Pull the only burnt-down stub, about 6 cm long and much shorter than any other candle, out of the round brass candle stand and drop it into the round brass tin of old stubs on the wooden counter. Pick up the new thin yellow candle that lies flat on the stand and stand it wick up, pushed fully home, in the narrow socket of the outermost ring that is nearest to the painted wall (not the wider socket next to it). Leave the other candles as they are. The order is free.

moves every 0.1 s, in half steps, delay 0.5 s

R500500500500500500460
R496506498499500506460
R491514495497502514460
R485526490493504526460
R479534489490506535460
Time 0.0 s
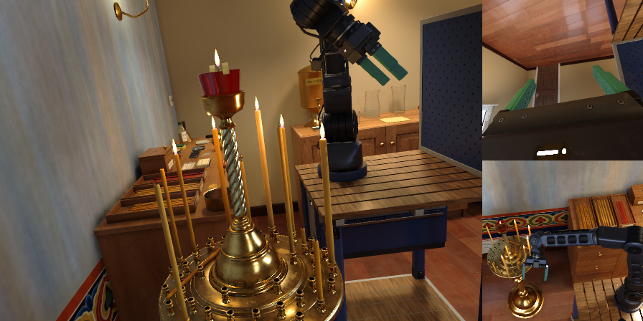C516 R579519427562575479515516598110e583439552

R472542485489506542460
R467546485489506546500
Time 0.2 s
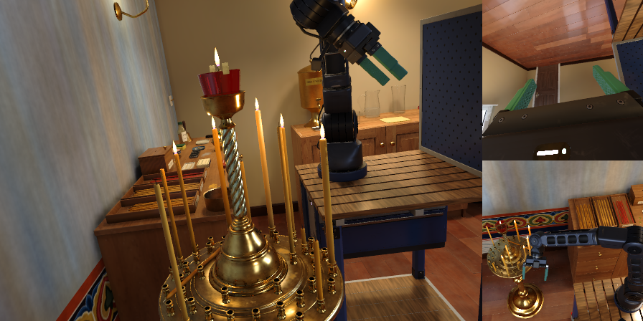C516 R579519427562575479515516598110e583439552

R462550482488506548500
R460552478488504548500
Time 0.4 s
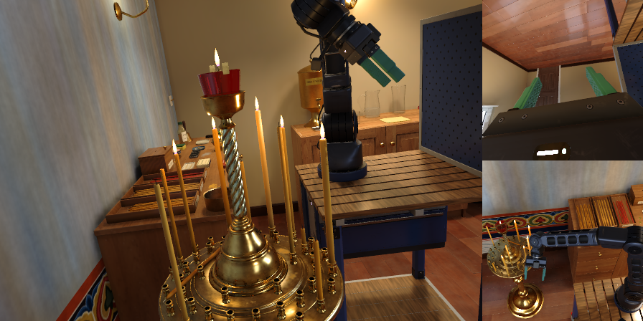C516 R578520426559577478515517597076e583439552

R452556476488502548500
R445560475489500549500
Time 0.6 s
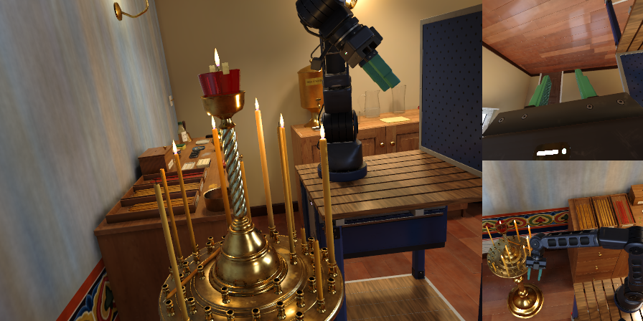C516 R577523425551582475514521597037e584438554

R437566473491498550500
R429574471494496549500
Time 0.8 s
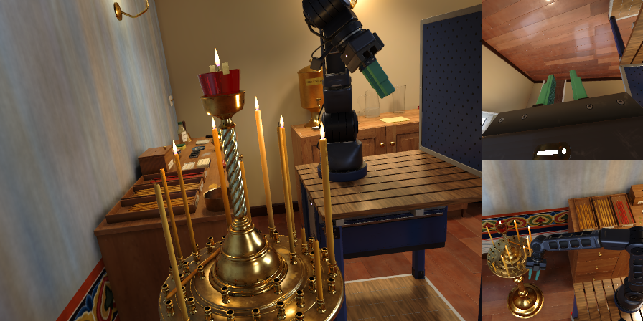C516 R574526424541587471513525596029e585438555

R421582466498494549500
R412588461501492548500
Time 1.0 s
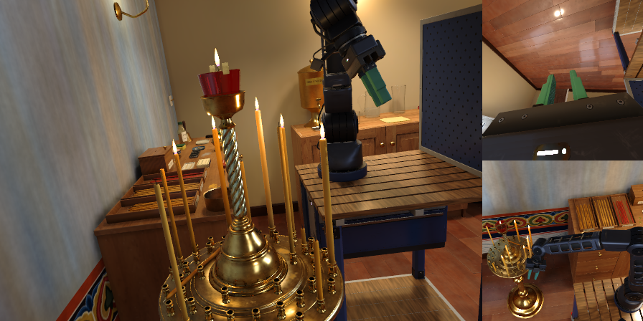C516 R571531422529590468510530595029e586438556

R407592458507492549500
R404594459511490547500
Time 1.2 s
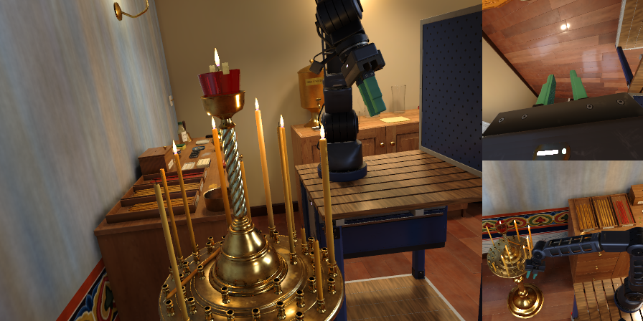C516 R567535420517592465506534594029e586438555

R408592457518492546500
R409590457522494544500e513544380
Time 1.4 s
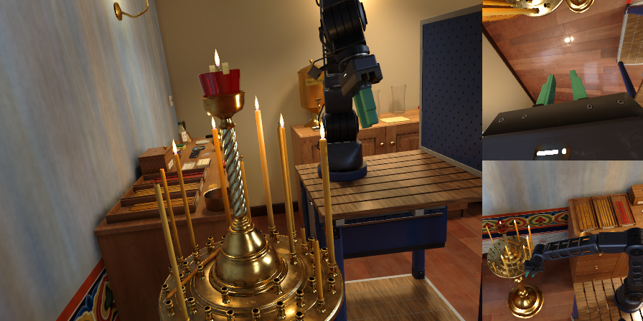C516 R561541418505593464501536593029e586438552

R415586456525496541500
R420584459528498540500
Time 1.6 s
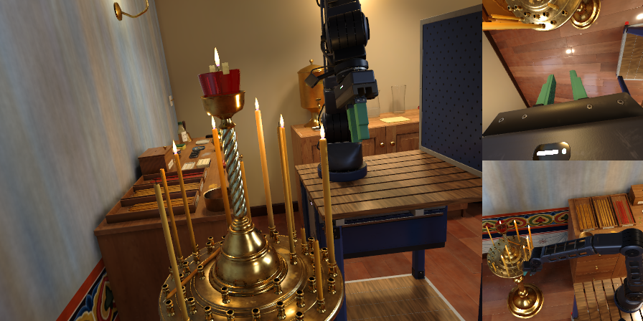C516 R554548415494593465494535593029e586440547

R428576461527500535500
R438570464524502531500
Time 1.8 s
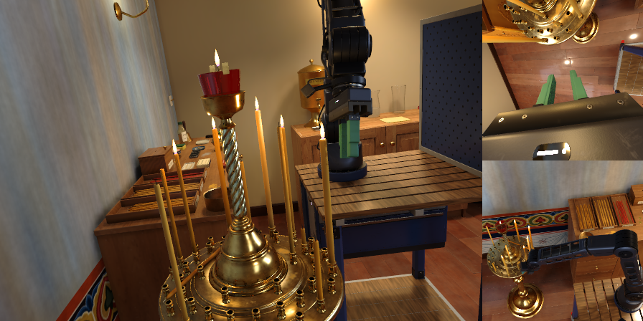C516 R547555412483593467487531594029e585442540

R448560470519502524500
R459550475514502517500
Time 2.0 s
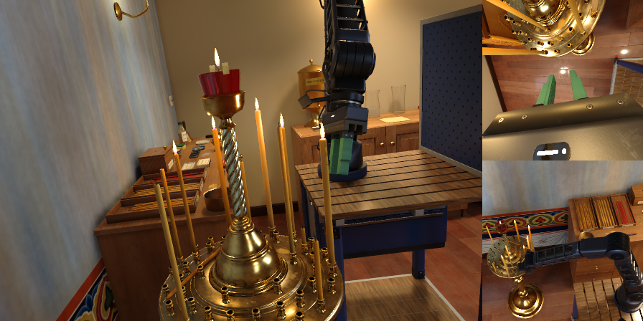C516 R540562409473592473483523596029e585445531

R470534484508502511500
R484520491
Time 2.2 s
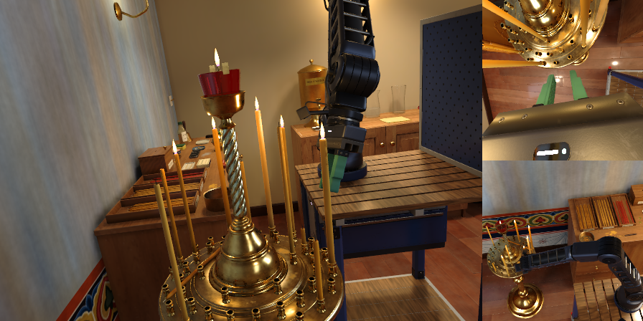C516 R534569405464591479480514597029e586449522

hold
hold
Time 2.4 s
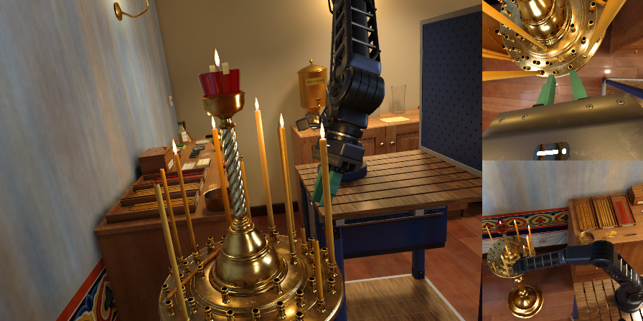C516 R529574402457589485480506598029e588453513

hold
R498502499
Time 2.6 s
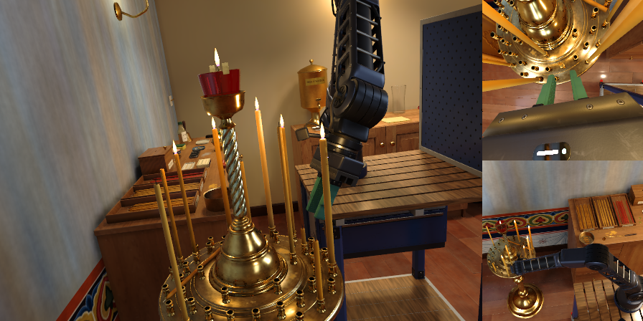C516 R526578400453587489480502598029e589457507

R488512498
R475524496
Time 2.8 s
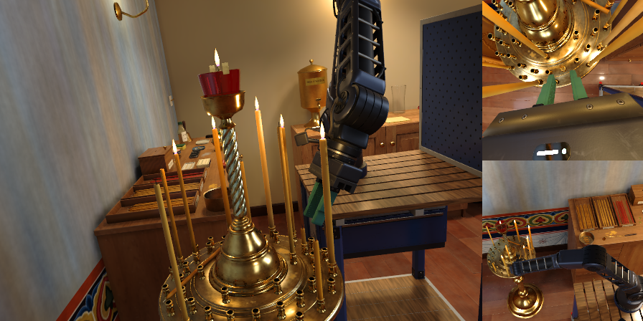C516 R524580400451587490480501598029e589459504

R467536493
R470542493
R475540496
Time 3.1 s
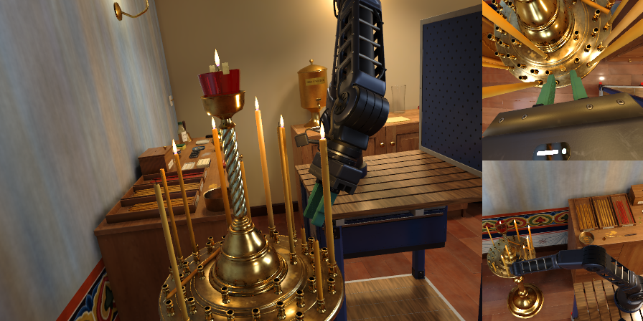C516 R524580400451587490480500598029e589459503

R481532497
R488518498
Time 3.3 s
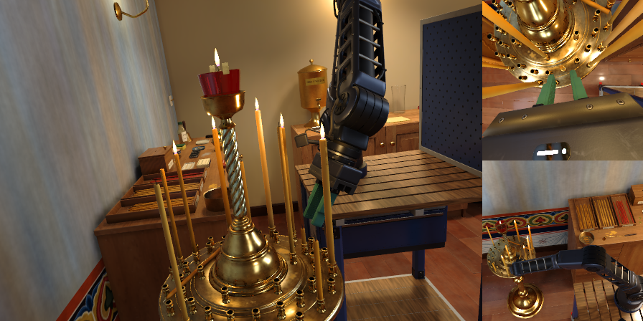C516 R524580400451587490480500598029e589460503

R494510499
hold
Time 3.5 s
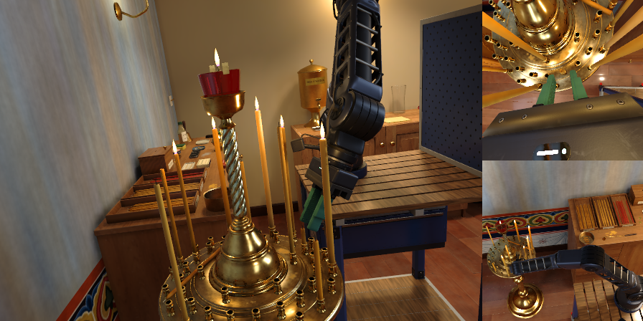C516 R521583399451587490480500598029e588461501

R500502500502500501472
R500500500
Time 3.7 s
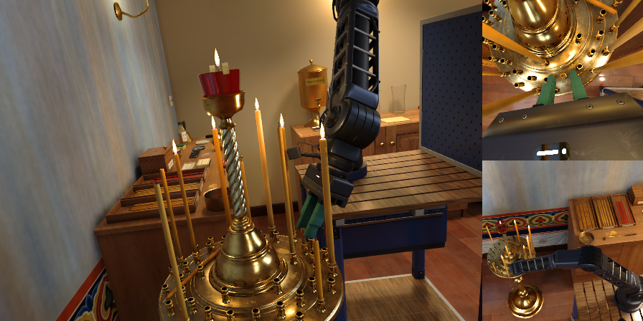C516 R519586399451587490480500598029e587463499

hold
hold
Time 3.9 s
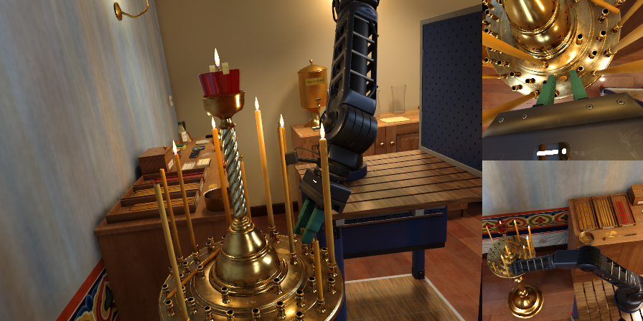C516 R518588398451587490480500598029e586464498

hold
hold
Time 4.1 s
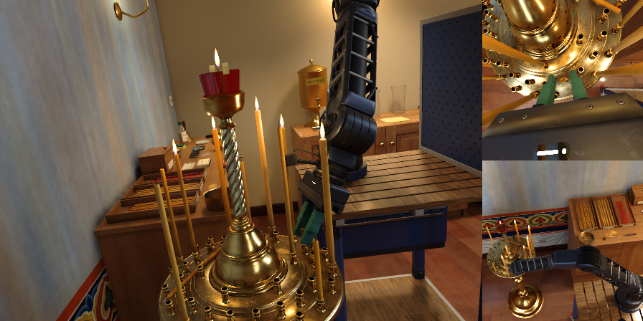C516 R518589398451587490480501598029e586464497

R500498500
R500484500
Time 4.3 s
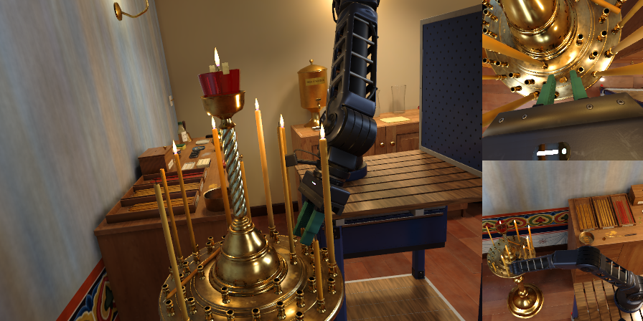C516 R518589398451586490480500598029e586464497

R500470500
R500458500
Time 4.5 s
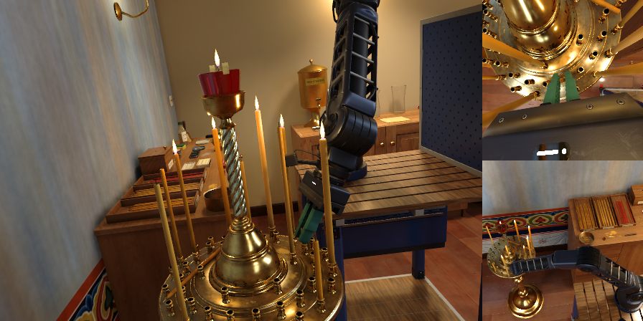C516 R518589398451586490480500598007e586464497

R500458500
R500468500
R500480500
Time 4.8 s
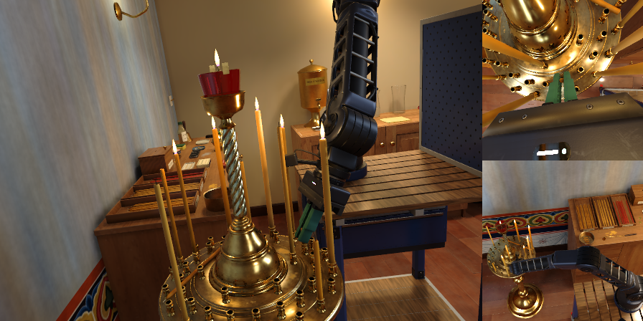C516 R518589398451586490480500598007e586464497

hold
hold
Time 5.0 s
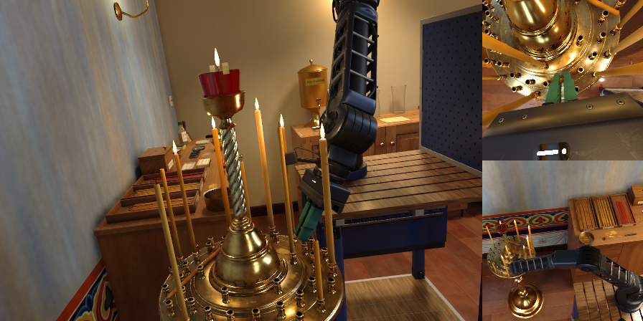C516 R518587398451586490480500598007e586463498

hold
hold
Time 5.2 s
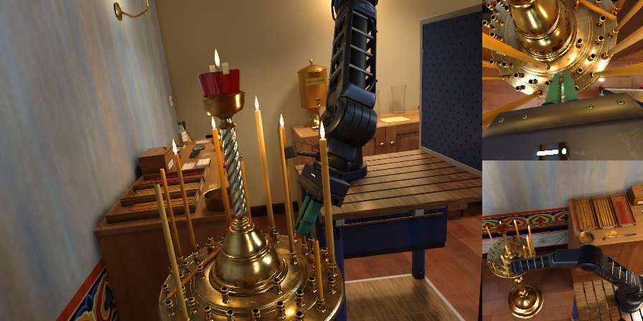C516 R518584398451586490480500598007e586462500

R516488513497500496500
R530476528494500494500
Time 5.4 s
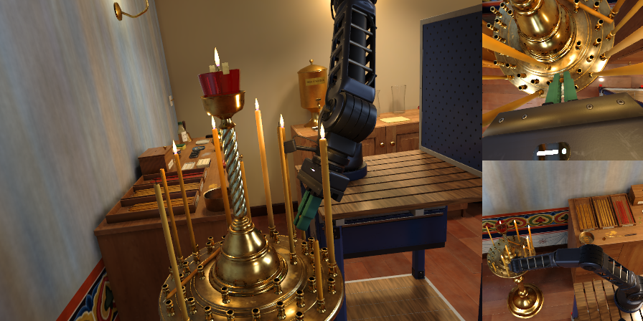C516 R518581398451586490480500598007e586461501

R540468547489500492500
R542468561486502488500
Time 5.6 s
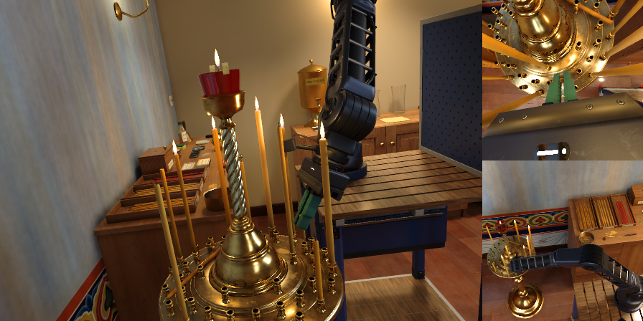C516 R518581398451586490480500598007e586461501

R533476573484502484500
R523482583482502483500
R507490592482504483500
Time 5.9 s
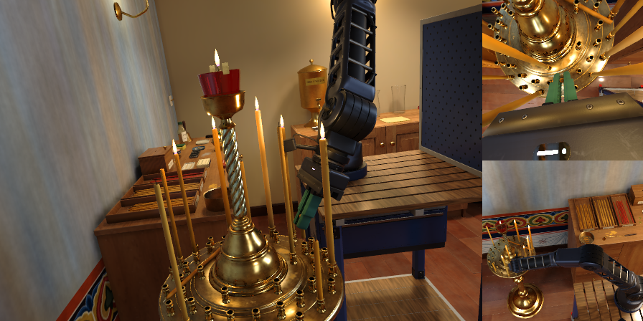C516 R518581399451587490480500598007e586461501

R492496603482506483500
R472502614483508482500
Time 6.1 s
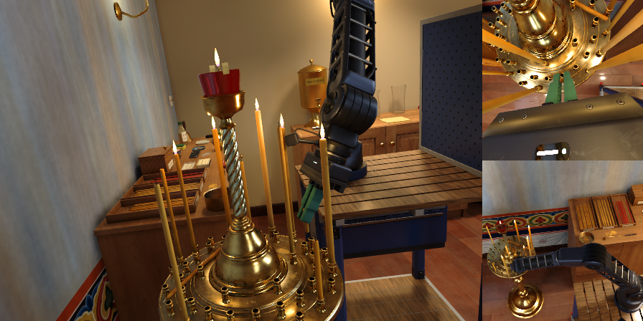C516 R521578401453587488480503598007e587458506

R459504626483510482500
R447508631484512484500
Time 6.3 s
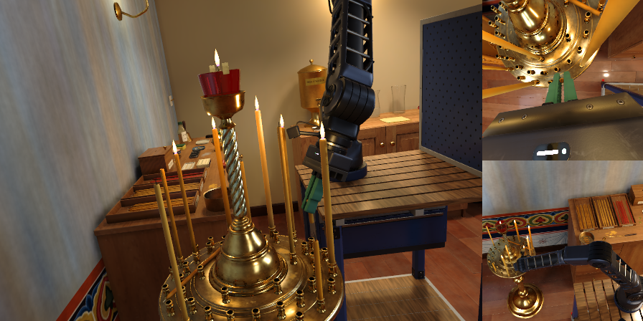C516 R524576407456588484481508598007e587454512

R440510631487512486500
R435512631489514487500
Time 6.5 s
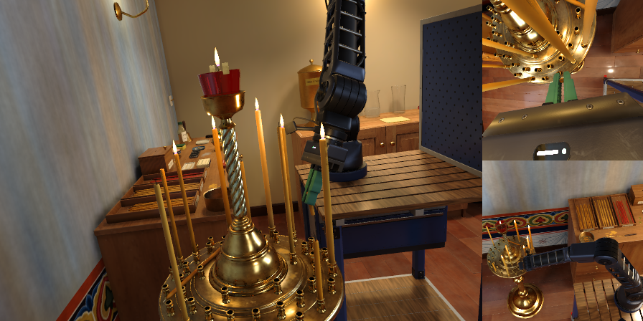C516 R525575414459589480482514597007e586450520

R430514633492516489500
R430514633493518492500
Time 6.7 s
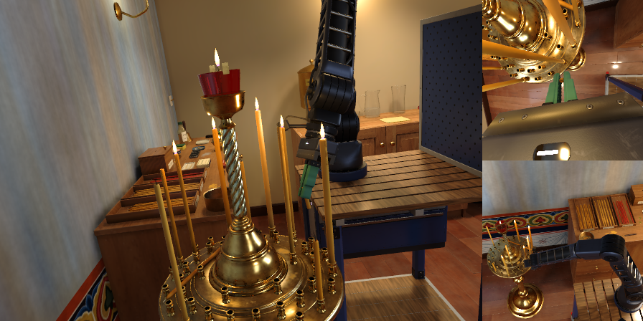C516 R524575422463590476485519597007e585446527

R428516632495518493500
R427516631497520494500
